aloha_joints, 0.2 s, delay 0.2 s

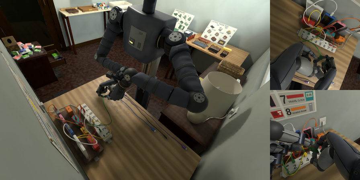R joints 24 13 -82 115 -35 -102 133, 412 31 197, 57 39 -72, 66 -74 12, 2, tips 18 34 106, 18 57 107, 7 45 62, -10 42 56, -22 42 51. L joints 65 54 -85 133 57 -64 141, 394 68 272, -10 -80 -60, -58 -44 68, 15, tips 15 -26 124, 15 -68 126, 6 -43 74, -10 -40 66, -22 -39 60. Torso joints 886. Base. Camera 708 497 856, -56 -42 -72, -69 71 12
[1.126, 0.949, -1.479, 2.321, 0.988, -1.119, 2.468, 0.16, 0.015, -0.026, 0.124, 0.015, -0.068, 0.126, 0.006, -0.043, 0.074, -0.010, -0.040, 0.066, -0.022, -0.039, 0.060, 0.413, 0.231, -1.423, 2.003, -0.615, -1.783, 2.323, 0.02, 0.018, 0.034, 0.106, 0.018, 0.057, 0.107, 0.007, 0.045, 0.062, -0.010, 0.042, 0.056, -0.022, 0.042, 0.051, 0.886, 0.000, 0.000, 0.000]

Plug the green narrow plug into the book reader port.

[1.096, 0.912, -1.491, 2.301, 0.955, -1.118, 2.499, 0.15, 0.015, -0.026, 0.124, 0.015, -0.068, 0.125, 0.006, -0.043, 0.074, -0.010, -0.040, 0.065, -0.021, -0.039, 0.060, 0.412, 0.233, -1.423, 2.004, -0.614, -1.782, 2.323, 0.00, 0.018, 0.040, 0.103, 0.019, 0.052, 0.104, 0.007, 0.045, 0.062, -0.011, 0.042, 0.057, -0.021, 0.042, 0.050, 0.886, 0.000, 0.000, 0.000]
